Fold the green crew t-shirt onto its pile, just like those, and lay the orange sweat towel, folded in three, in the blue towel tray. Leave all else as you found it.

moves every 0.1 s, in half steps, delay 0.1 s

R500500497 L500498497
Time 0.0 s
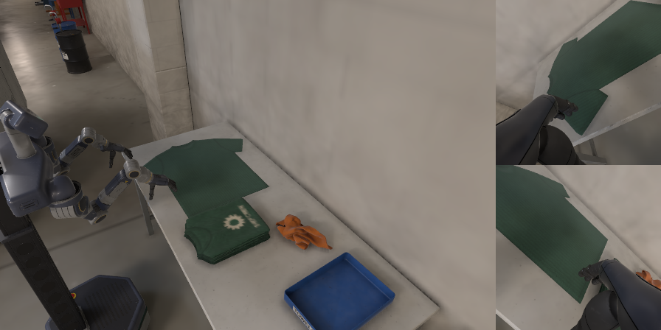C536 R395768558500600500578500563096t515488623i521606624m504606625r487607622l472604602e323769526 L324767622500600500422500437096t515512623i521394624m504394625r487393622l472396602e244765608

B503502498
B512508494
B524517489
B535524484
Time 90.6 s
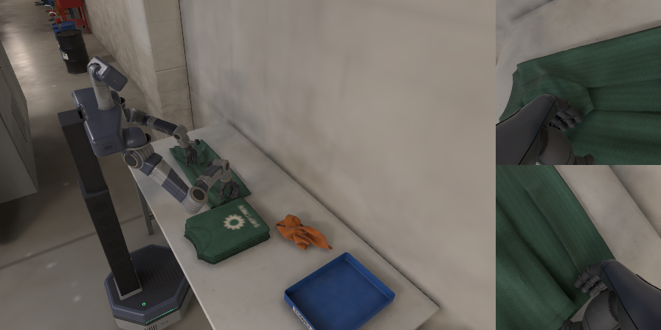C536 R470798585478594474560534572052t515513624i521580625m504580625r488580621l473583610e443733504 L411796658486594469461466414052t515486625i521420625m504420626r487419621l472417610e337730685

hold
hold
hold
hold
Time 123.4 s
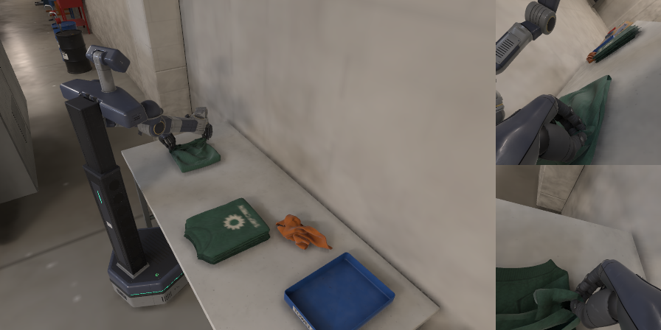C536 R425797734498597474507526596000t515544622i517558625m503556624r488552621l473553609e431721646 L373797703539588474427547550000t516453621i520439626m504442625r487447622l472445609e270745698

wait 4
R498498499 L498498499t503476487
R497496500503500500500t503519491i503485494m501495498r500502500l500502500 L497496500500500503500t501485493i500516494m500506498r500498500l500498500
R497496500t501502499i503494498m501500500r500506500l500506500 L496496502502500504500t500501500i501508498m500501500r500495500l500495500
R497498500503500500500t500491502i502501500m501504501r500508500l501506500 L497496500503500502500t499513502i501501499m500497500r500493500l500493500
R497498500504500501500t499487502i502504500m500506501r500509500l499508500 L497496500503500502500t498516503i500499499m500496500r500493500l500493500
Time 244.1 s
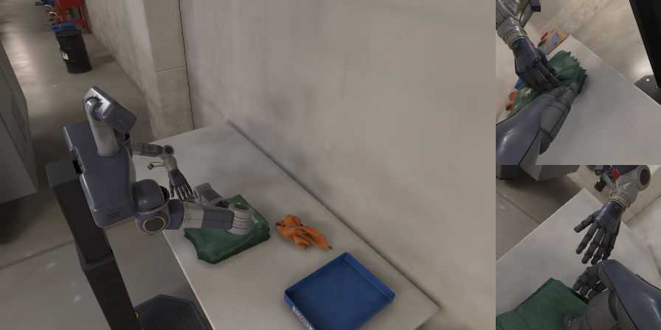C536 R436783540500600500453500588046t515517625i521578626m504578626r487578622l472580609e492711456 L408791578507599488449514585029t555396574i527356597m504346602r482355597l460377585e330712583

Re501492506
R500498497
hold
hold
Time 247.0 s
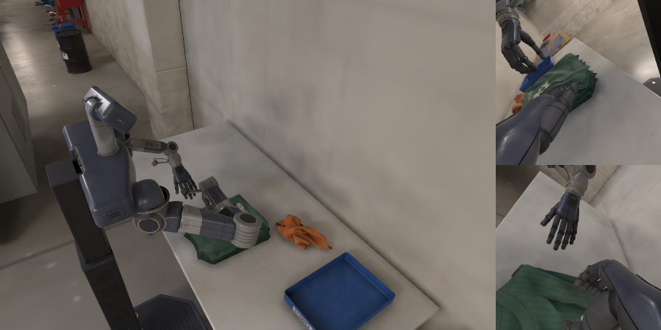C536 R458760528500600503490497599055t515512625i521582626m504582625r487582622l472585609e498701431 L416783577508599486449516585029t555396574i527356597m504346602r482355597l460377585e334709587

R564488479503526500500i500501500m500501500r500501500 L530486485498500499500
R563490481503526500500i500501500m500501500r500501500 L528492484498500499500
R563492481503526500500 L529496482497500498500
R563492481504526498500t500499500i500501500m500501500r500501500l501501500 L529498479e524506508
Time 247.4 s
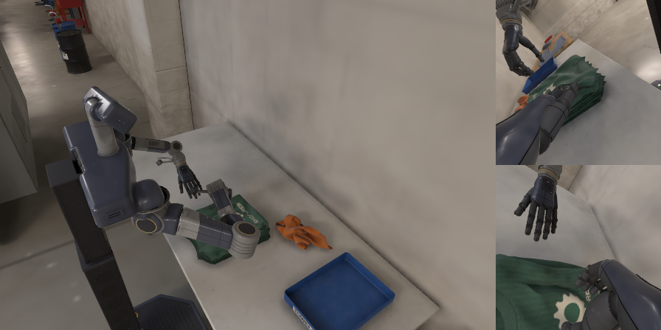C536 R474758523501600506513494599058t515511625i521583626m504583625r487583622l472586609e496702421 L424781574509598484449518584029t555396574i527356597m504346602r482355597l460377585e338711588

R564494484504526498500 L530500475497500498500e524504508
R565494485504526498500i500501500m500501500r500501500 L531500473
R565494485504526498500 L535502472497500498500
R564494487504526498500t500499500i500501500m500501500r500501500e495502481 L535504469
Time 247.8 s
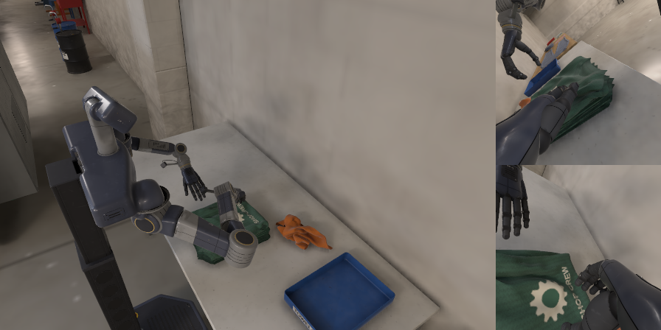C536 R488757520503600509532491594059t515510625i521584626m504584625r487584622l473587609e494703414 L431782568510598482450521584029t555396574i527356597m504346602r482355597l460377585e344712590

R564494487504526498500e495502486 L534506466497500498500
R564494489504526498500t500499500i500501500m500501500r500501500l500501500e494508488 L536508464
R560496491504524498500e495508493 L533510467497500498500
R553498491504520498500 L530510468
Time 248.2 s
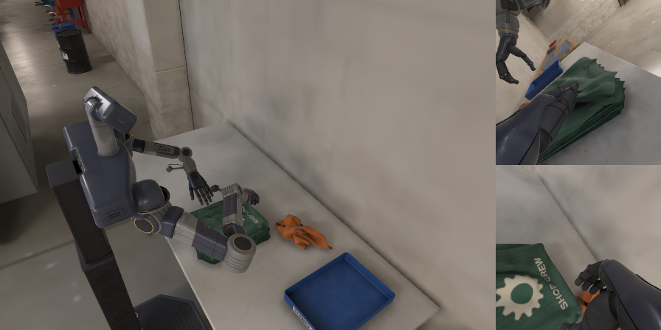C536 R503756519506599511549488586061t515509625i521585626m504585625r487585622l473588609e493704412 L439784561511597480450523584029t555396574i527356597m504346602r482355597l460377585e350716590

R542498492502516497500 L524510473
R531498496501514498500 L517508478500500497500
R514498498501508498500 L507504488
L501500496
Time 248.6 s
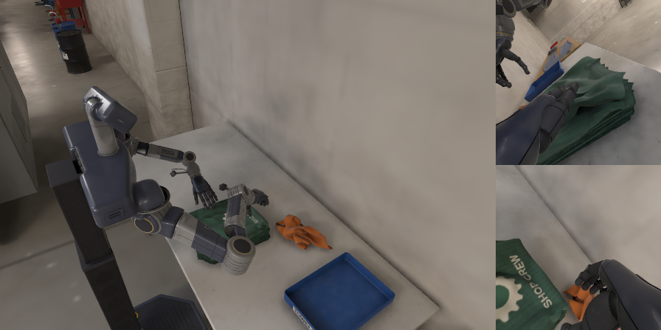C536 R508756518508599511556486582061t515509625i521585626m504585625r487585622l473588609e492706411 L442786557512597479450524583029t555396574i527356597m504346602r482355597l460377585e353718590

hold
hold
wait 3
L499498502
hold
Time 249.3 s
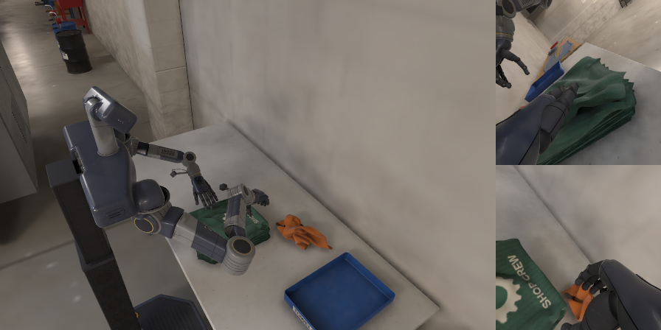C536 R508756518508599511556486582061t515509625i521585626m504585625r487585622l473588609e492706411 L443786557512597479450524583029t555396574i527356597m504346602r482355597l460377585e353719590

hold
hold
L498504496e506498502
L499508494e509500502
L502512494
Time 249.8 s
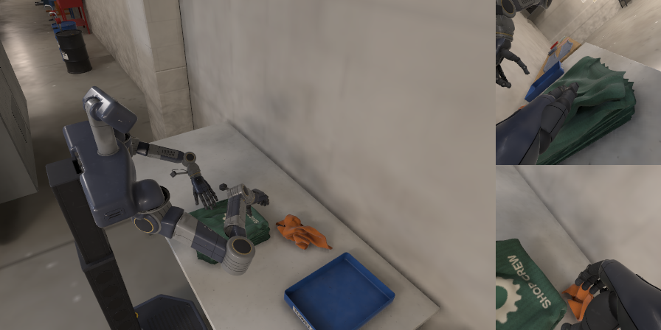C536 R508756518508599511556486582061t515509625i521585626m504585625r487585622l473588609e492706411 L443787557512597480451524584029t555396574i527356597m504346602r482355597l460377585e354718590

L502516494
L501520496
L499522494
L498520496
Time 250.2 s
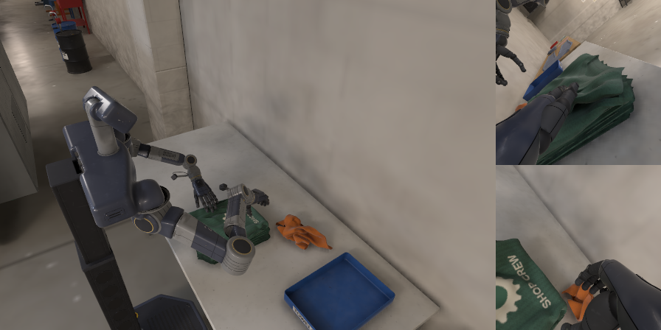C536 R508756518508599511556486582061t515509625i521585626m504585625r487585622l473588609e492706411 L443792556512597479450524583029t555396574i527356597m504346602r482355597l460377585e355721589

L498520499
L499522502498500499500
L496522502
L493516505498500499500e502508497
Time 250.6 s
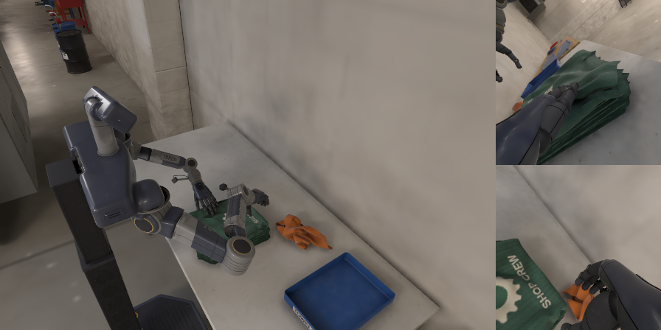C536 R508756518508599511556486582061t515509625i521585626m504585625r487585622l473588609e492706411 L443796556513597478451525583029t555396574i527356597m504346602r482355597l460377585e356724587

L493512509498500499500e503502500
L492508514
L488504516
L486502517
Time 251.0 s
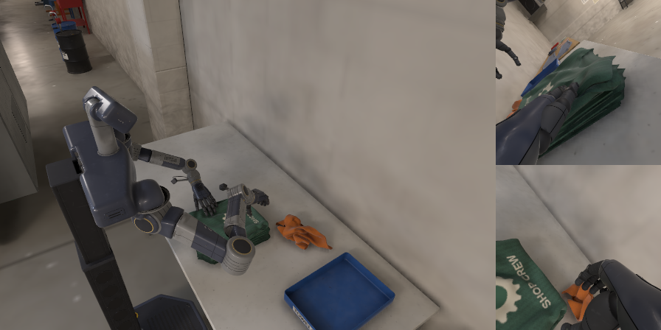C536 R508756518508599511556486582061t515509625i521585626m504585625r487585622l473588609e492706411 L441798559513597478451526583030t555396574i527356597m504346602r482355597l460377585e355725587

L487502520
L487502520
L487500520
L486500517
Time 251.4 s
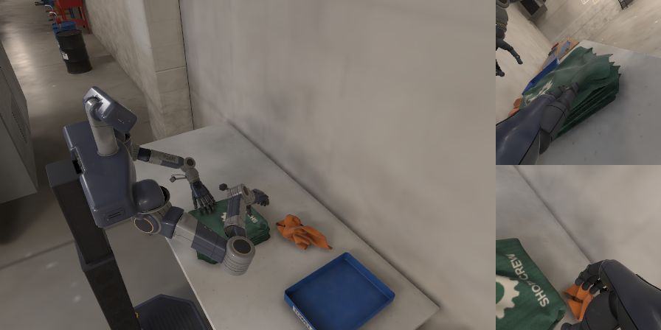C536 R508756518508599511556486582061t515509625i521585626m504585625r487585622l473588609e492706411 L439798564514597478451526583030t555396574i527356596m504346601r482355597l460377585e353725586

L488500516m501501501
L491500511i500501501r500500501
L494500508
L496500505m500501501
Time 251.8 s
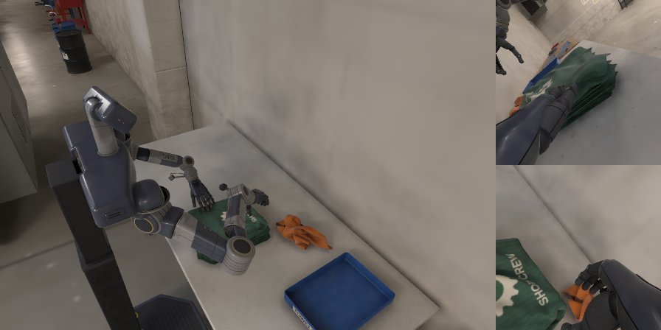C536 R508756518508599511556486582061t515509625i521585626m504585625r487585622l473588609e492706411 L437798566513597478451526583029t555396574i527356597m505346601r482355597l460377585e352725586

hold
hold
Lm500501501
Lr500501501
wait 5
Lm499501501
hold
hold
hold
Lm500500501
hold
hold
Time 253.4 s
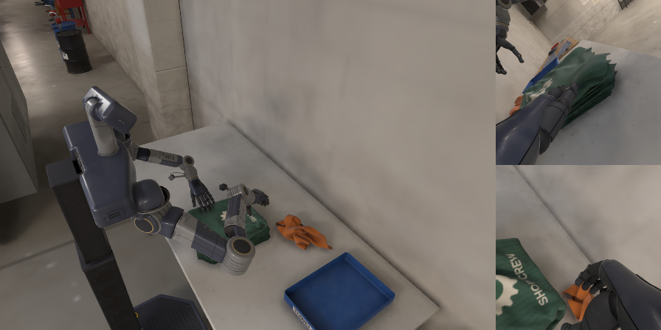C536 R508756518508599511556486582061t515509625i521585626m504585625r487585622l473588609e492706411 L437798567513597478451526583029t555396574i527357597m504346602r482355597l460377585e352725586

hold
L498498499
L498484499502500501500e500484510
L497466500503498502500
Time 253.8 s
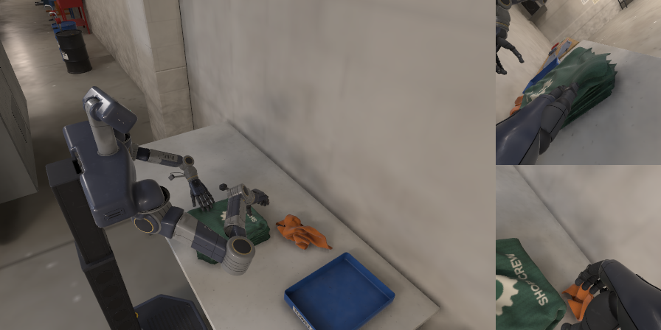C536 R508756518508599511556486582061t515509625i521585626m504585625r487585622l473588609e492706411 L437796567513597478450525583029t555396574i527357597m504347603r482355598l460377585e352723587

L500452500505498504500
L501446498505496504500m500500499
L503448500503486502500e481468511
L506454499503476502500i500500499
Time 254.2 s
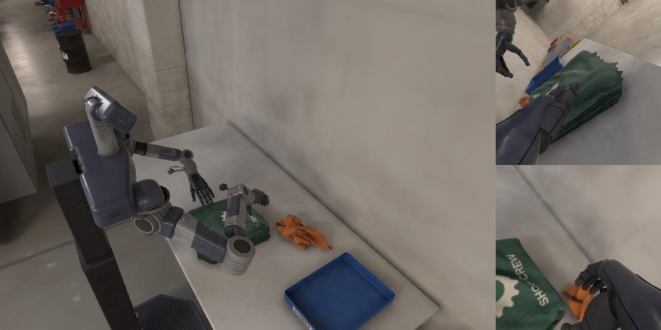C536 R508756518508599511556486582061t515509625i521585626m504585625r487585622l473588609e492706411 L437785568512598482443521580029t555396574i527357597m504347602r483356598l460377585e349716590

L510460500503474502500r500500499
L513462500503474502500
L516466500503472502500i500499500
L518470499503472502500i500500501r500499500e494468511
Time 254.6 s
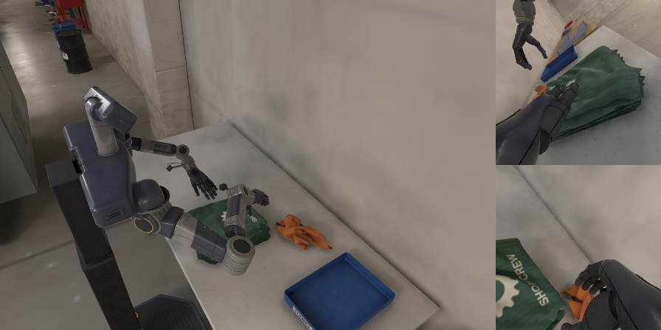C536 R508756518508599511556486582061t515509625i521585626m504585625r487585622l473588609e492706411 L441778568513598488427518566029t555396574i527356596m504347602r482356597l460377585e344711591

L520472500503474502500i500500501r500500501
L520472500503474502500r500500501
L520474500503472502500
L520474498503472502500
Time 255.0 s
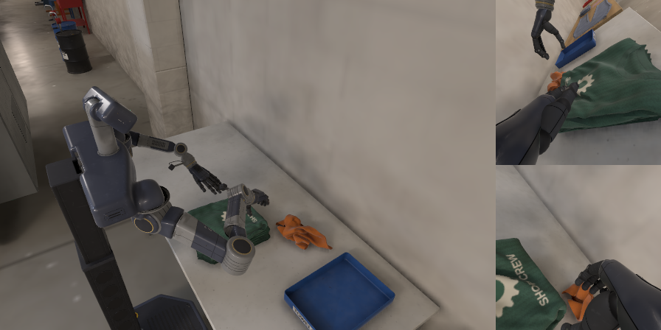C536 R508756518508599511556486582061t515509625i521585626m504585625r487585622l473588609e492706411 L445773569512599492416515552029t555396574i527356597m504347602r482355598l460377585e345702594

L520472498502472501500e519446518
L521472496500472500500e529438518
L521474496500472500500e539424518
L522476494500474500500e555416515
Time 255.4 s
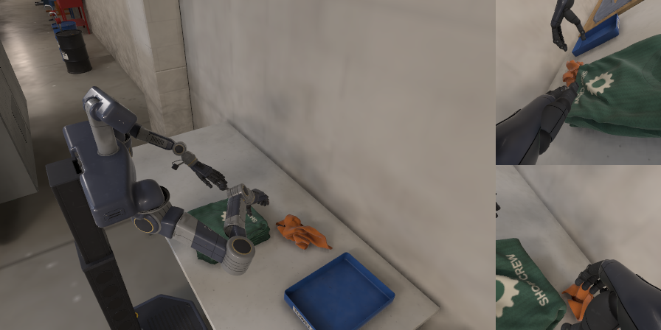C536 R508756518508599511556486582061t515509625i521585626m504585625r487585622l473588609e492706411 L450767569513599495407514534029t555396574i527357597m504347602r482355598l460377585e351688598

R500500497 L523476493500476500500e551430509
L521478489500476500500e528480504
L523478487500476500500e503532502
L526478490498474499500e496566499
